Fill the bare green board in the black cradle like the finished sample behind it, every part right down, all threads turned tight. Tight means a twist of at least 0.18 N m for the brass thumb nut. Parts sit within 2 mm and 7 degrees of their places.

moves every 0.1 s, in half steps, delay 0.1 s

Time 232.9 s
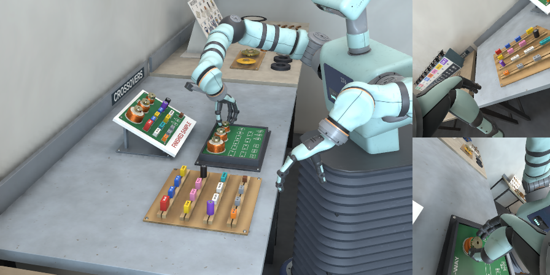C524 R518656634500600500571500570031t513517604i517561605m504562605e524592682 L554633496500600500596500526081t513510603i518411604m503410605e650584512

R501498502
Rt500503500i500497500m500497500
R503498503500504500500t500506500i500494500m500495500
R503498503500506500500m500494500
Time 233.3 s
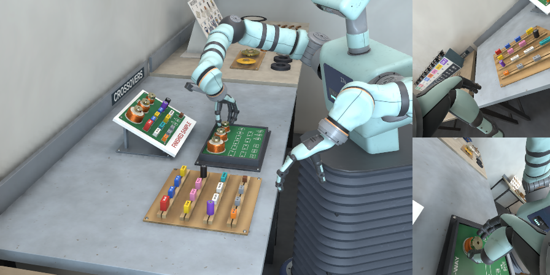C524 R518656634500600500571500570031t513517604i517560606m504561606e524592682 L554633496500600500596500526081t513510603i518411604m503410605e650584512

Rt500505500i500494500m500494500
Rt500499500i500494500m500494500
Ri500494500m500494500
R501496504i500499500m500494500
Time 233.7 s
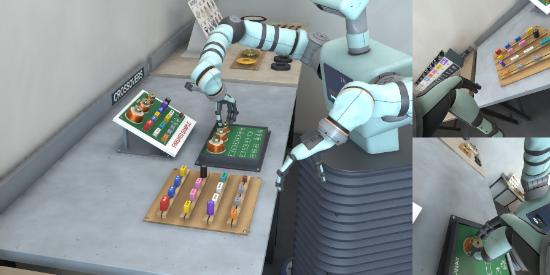C524 R518656634500600500573500569022t513520605i517555606m504555606e523592682 L554633496500600500596500526081t513510603i518411604m503410605e650584512

Rt500506499i500495499m500498499
Rt501518495i500489496m500496497
Rt503528490i499482492m500492495
R501498502t503530488i499480491m500490495
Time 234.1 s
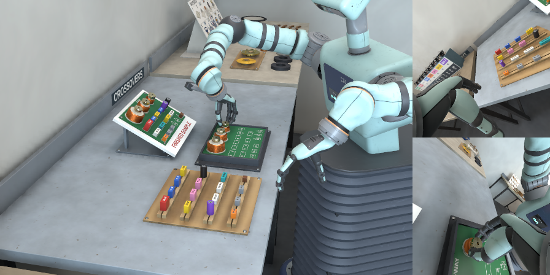C524 R518656634500600500573500569020t513520604i518553606m504553606e524592682 L554633496500600500596500526081t513510603i518411604m503410605e650584512

Rt502522493i499485494m500492497
hold
Rt501524491i499484493m501491496
Rt502527489i498482492m501489495
hold
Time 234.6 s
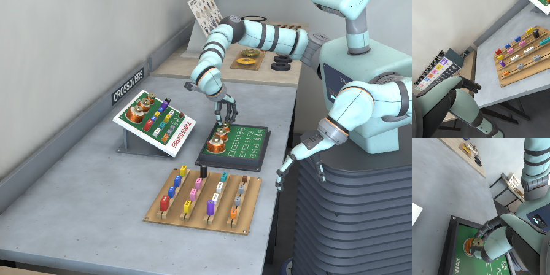C524 R518656634500600500573500569016t514523604i519551605m503553605e523592682 L554633496500600500596500526081t513510603i518411604m503410605e650584512

Rt501527489
hold
R505496496500502500500
R505496496500508500500
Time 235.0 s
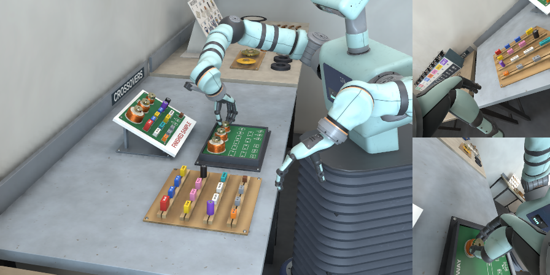C524 R517656635500600500573500569016t514523604i514551605m503553605e523592682 L554633497500600500596500526081t513510603i518411604m503410605e650584512

R506496498500514500500
R505496496498516501500
R505496496498516501500
R505496496500518500500t501526490
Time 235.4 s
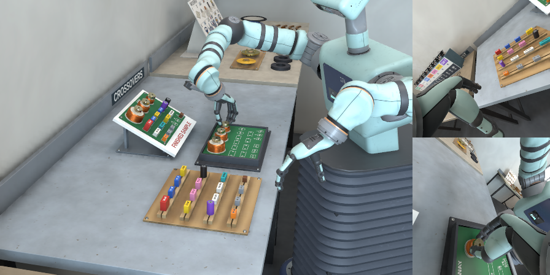C524 R517656635500600500578500562016t513523604i514551605m503553605e523594684 L554633496500600500596500526081t513510603i518411604m503410605e650584512

R505496496500518500500
R505498496500516500500
R505498496500514500500
R503496495499510498500
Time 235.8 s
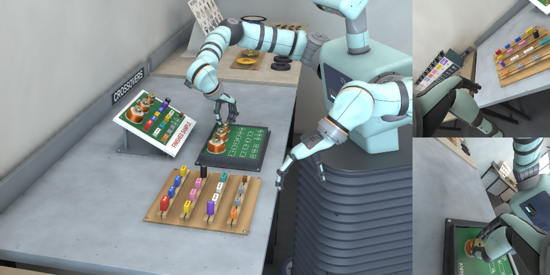C524 R518656635500600501585500552017t511523604i514551605m503553605e522595686 L554633496500600500596500526081t513510603i518411604m503410605e650584512

hold
hold
R502498499500484500500t501514496i502490497m500494498
R501498502500470500500t501500500i500499500m500499500
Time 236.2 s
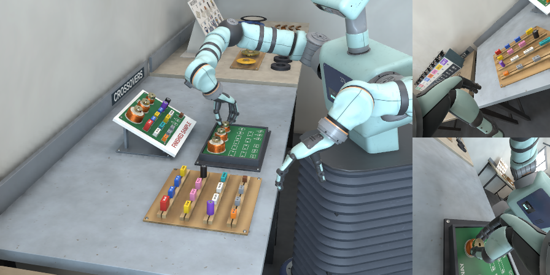C524 R518656635501600500587499549017t511523604i514551605m503553605e522596686 L554633497500600500596500526081t513510603i518411604m503410605e650584512

R503496500498468501500t500499500i500501500m500501500
R501498502498474501500t500499500i499502500m500502500
R501498502500482500500t499498500i499502500m500502500
Rt499498500i499502500m500503500
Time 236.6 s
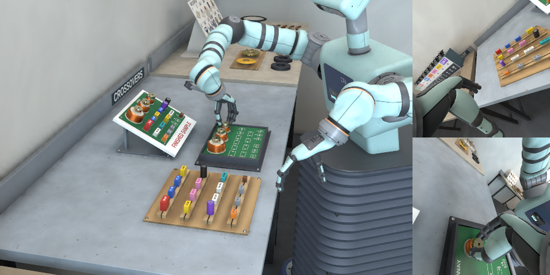C524 R518656635500600500575500567021t512520604i514554605m503555606e523593683 L555633496500600500596500526081t513510603i518411604m503410605e650584512

R503498503500496500500t499492500i500509500m500509500
Rt500492500i501510500m501509500
Rt501495500i503508500
Ri503504500
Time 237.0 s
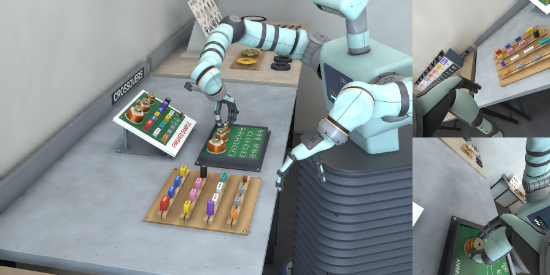C524 R518656635500600500572500570037t511514604i514562605m503563606e524592682 L554633496500600500596500526081t513510603i518411604m503410605e650584512

Ri503502500
hold
Rt501503500i501497500m500497499
R504496499500490500500t501507499
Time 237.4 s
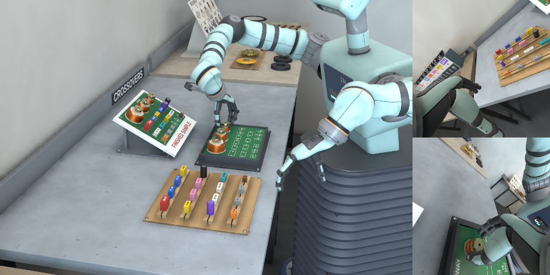C524 R518656635500600500572500570039t512513604i517565605m504565606e524592682 L554633496500600500596500526081t513510603i518411604m503410605e650584512

R505496496500480500500t500502500i500498500m500498500
Rt500506500i500497500m500498500
Rt501512498i500492498m500496499
R503498503498498501500t500499500i501500500m499500500
